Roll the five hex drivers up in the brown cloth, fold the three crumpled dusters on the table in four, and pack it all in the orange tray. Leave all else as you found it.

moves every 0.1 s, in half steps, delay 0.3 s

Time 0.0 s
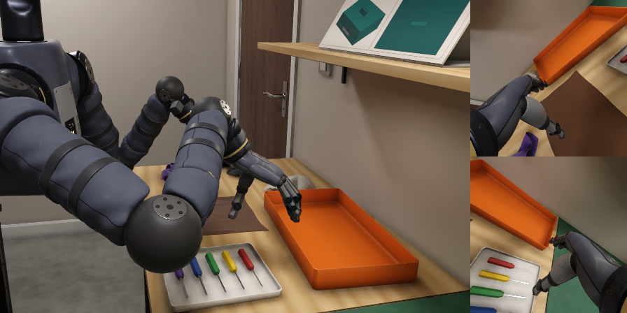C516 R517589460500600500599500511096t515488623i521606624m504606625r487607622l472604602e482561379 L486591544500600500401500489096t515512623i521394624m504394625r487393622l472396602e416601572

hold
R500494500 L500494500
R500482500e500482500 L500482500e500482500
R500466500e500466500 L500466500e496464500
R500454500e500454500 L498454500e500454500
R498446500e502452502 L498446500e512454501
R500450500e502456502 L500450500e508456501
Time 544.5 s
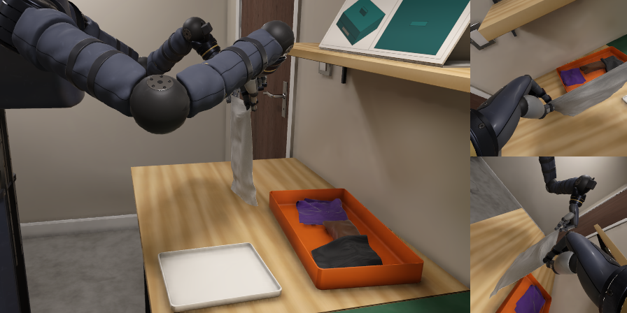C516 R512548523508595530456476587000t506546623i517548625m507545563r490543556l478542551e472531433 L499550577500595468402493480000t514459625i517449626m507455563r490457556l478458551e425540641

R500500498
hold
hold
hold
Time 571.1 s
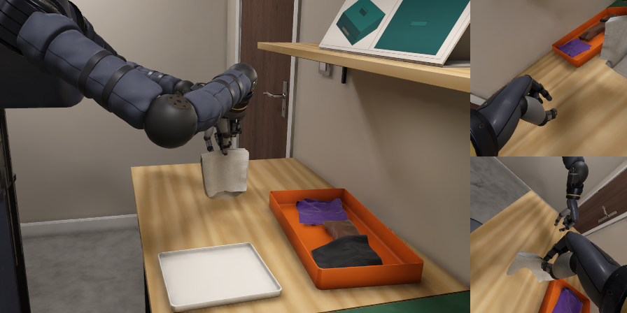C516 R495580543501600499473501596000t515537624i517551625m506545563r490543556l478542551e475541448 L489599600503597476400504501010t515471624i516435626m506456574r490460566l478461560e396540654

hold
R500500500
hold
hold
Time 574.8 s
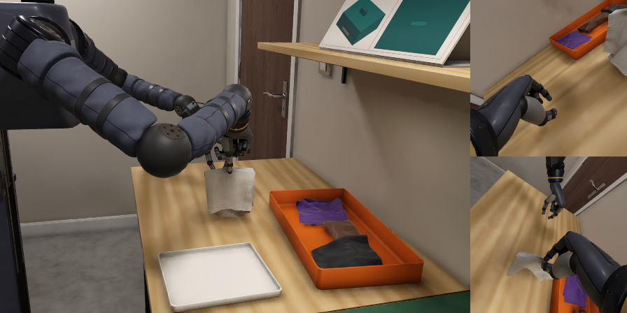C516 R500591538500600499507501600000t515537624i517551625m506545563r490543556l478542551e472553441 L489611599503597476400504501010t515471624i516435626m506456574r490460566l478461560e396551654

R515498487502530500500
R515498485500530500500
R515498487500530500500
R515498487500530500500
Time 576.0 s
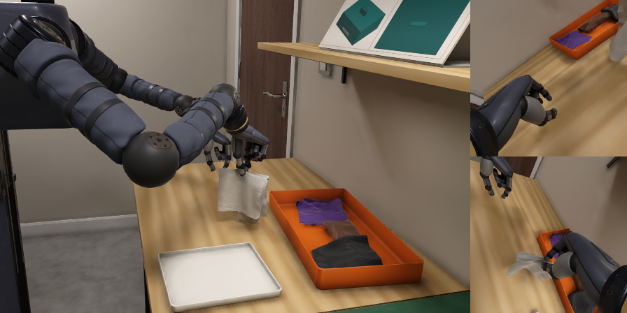C516 R510590529500600500568500573000t515537624i517551625m506545563r490543556l478542551e467556436 L489611599503597476400504501010t515471624i516435626m506456574r490460566l478461560e396551654

R516502469500530500500
R516500469500530500500e497496492
R516500471500530500500
R516502471498530500500
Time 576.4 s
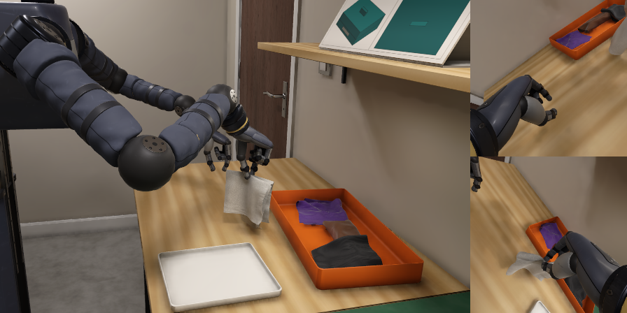C516 R514590523500600500583500556000t515537624i517551625m506545563r490543556l478542551e466557435 L489611599503597476400504501010t515471624i516435626m506456574r490460566l478461560e396551654

R516502469498530500500
R516502469500530500500
R516502471500528500500
R516502473500526500500
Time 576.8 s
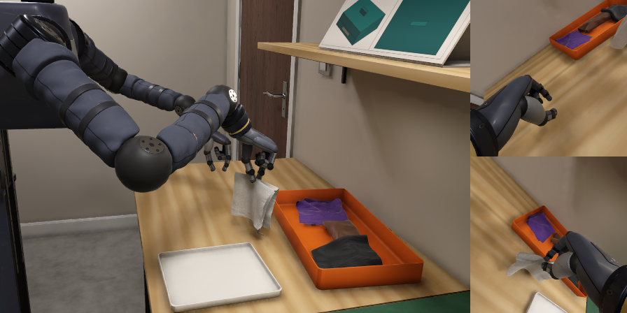C516 R517590517500600500593500536000t515537624i517551625m506545563r490543556l478542551e465557434 L489611599503597476400504501010t515471624i516435626m506456574r490460566l478461560e396551654

R514500477500524500500
R511500481498520500500
R507500484498516500500
R507500488500512500500
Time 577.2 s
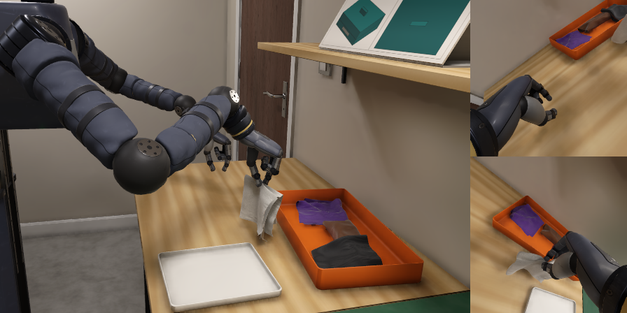C516 R521591511500600500599500516000t515537624i517551625m506545563r490543556l478542551e464558434 L489611599503597476400504501010t515471624i516435626m506456574r490460566l478461560e396551654

R505500492500508500500
R502500496500504500500
R500500498
hold
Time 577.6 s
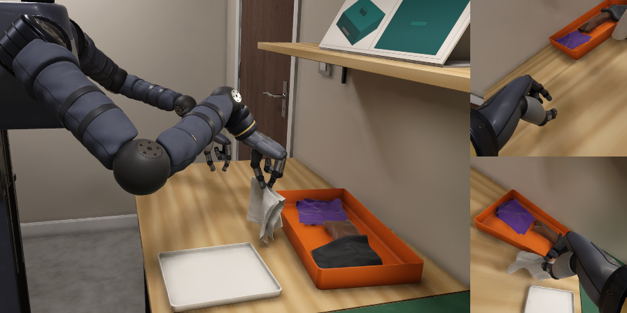C516 R523591508500600500600500505000t515537624i517551625m506545563r490543556l478542551e464558434 L489611599503597476400504501010t515471624i516435626m506456574r490460566l478461560e396551654

hold
hold
hold
hold
hold
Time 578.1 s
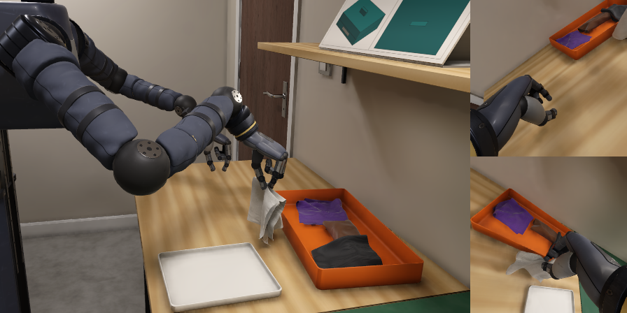C516 R523591507500600500600500504000t515537624i517551625m506545563r490543556l478542551e464558434 L489611599503597476400504501010t515471624i516435626m506456574r490460566l478461560e396551654

R502500500
R506500500
R514502501
R520504503
R524504504
R528504504
R532504504
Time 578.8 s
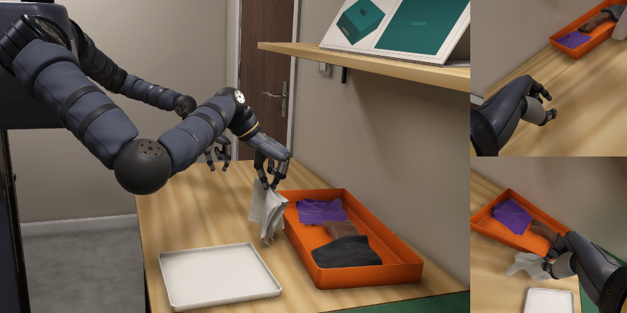C516 R526592508500600500600500504000t515537624i517551625m506545563r490543556l478542551e465558435 L489611599503597476400504501010t515471624i516435626m506456574r490460566l478461560e396551654

R532506504
R530510504
R530510504
R530510504
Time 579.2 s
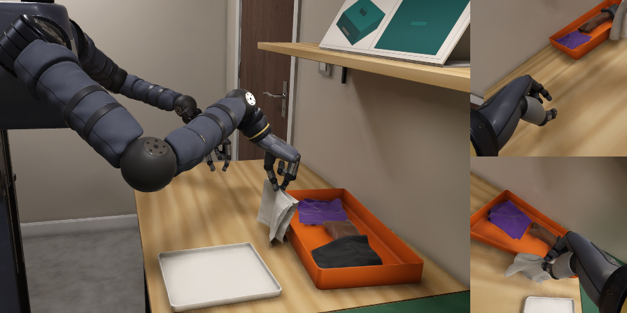C516 R532593509500600500600501504000t515537624i517551625m506545563r490543556l478542551e467558438 L489611599503597476400504501010t515471624i516435626m506456574r490460566l478461560e396551654

R530512504e511494513
R530514502
R530514504
R528514504
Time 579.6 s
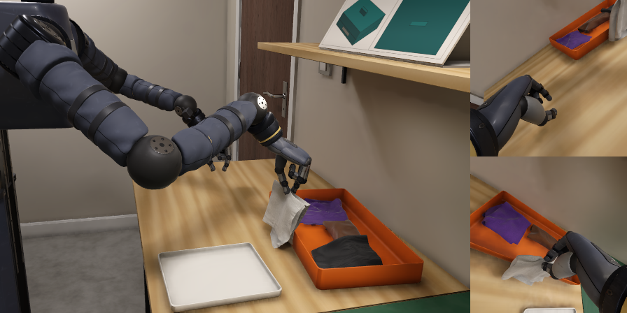C516 R538595510500600500600500504000t515537624i517551625m506545563r490543556l478542551e469558442 L489611599503597476400504501010t515471624i516435626m506456574r490460566l478461560e396551654

R526516504
R526518504
R526518504
R526518504
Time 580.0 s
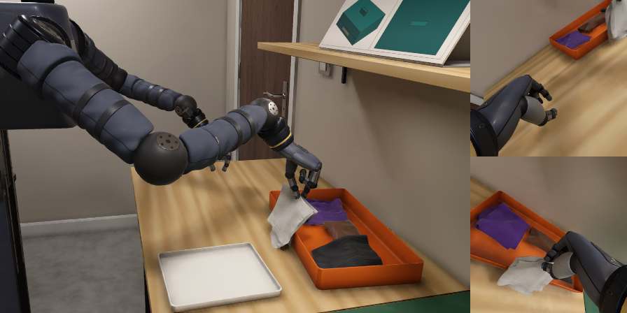C516 R545598510499600500600501504000t515537624i517551625m506545563r490543556l478542551e471557445 L489611599503597476400504501010t515471624i516435626m506456574r490460566l478461560e396551654

R526518504
R522516504
R516512503
R512508503
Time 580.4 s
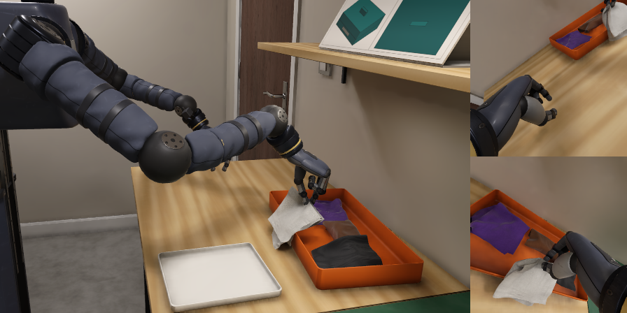C516 R550603511499600500600501504000t515537624i517551625m506545563r490543556l478542551e472558450 L489611599503597476400504501010t515471624i516435626m506456574r490460566l478461560e396551654

R508506501
hold
hold
hold
